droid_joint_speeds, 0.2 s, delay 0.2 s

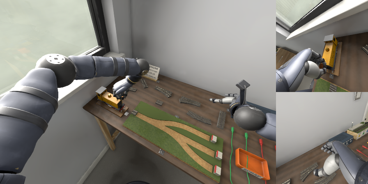R joints 19 85 -38 133 12 -74 156, 498 -402 191, 74 20 -64, 26 -97 0, 75, tips 15 2 124, 21 92 125, 4 92 125, -12 93 122, -28 94 107. L joints 95 4 -113 67 91 -106 158, 564 91 130, 0 0 -100, 14 -99 0, 7, tips 14 -33 124, 24 -54 125, 6 -56 126, -10 -43 56, -22 -42 51. Torso joints 750. Base. Camera 130 0 613, 70 0 -72, 0 -100 0

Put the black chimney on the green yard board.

[0.01, 0.01, 0.01, 0.00, 0.02, 0.00, -0.01, 0.21, 0.000, 0.000, 0.000, 0.000, 0.000, 0.000, 0.000, 0.000, 0.000, 0.000, 0.000, 0.000, 0.000, 0.000, 0.000, -0.14, -0.21, 0.08, 0.00, -0.40, 0.16, -0.44, 1.00, 0.000, 0.000, 0.000, 0.000, 0.000, 0.000, 0.000, 0.000, 0.000, 0.000, 0.000, 0.000, 0.000, 0.000, 0.000, -0.006, 0.000, 0.000, 0.00]
